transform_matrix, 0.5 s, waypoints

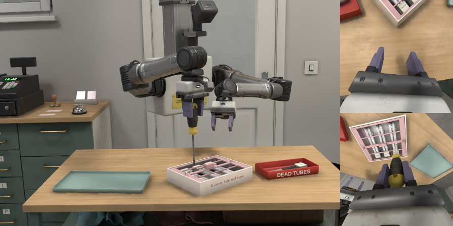R 660 -402 246, -1 0 -100, 6 -100 0, 31. L 483 -132 126, 42 -49 -76, -76 -65 0, 56. Base. Camera 1675 -1148 496, -82 53 -19, 55 84 -3
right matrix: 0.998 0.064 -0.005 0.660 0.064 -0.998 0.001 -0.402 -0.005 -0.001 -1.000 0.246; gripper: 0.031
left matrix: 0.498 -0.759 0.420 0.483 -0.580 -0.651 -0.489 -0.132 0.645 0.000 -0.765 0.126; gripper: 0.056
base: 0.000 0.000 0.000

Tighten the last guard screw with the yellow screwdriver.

right matrix: 0.797 0.603 -0.005 0.661 0.603 -0.797 0.000 -0.436 -0.004 -0.003 -1.000 0.240; gripper: 0.021
left matrix: 0.498 -0.759 0.420 0.483 -0.580 -0.652 -0.489 -0.133 0.644 0.000 -0.765 0.126
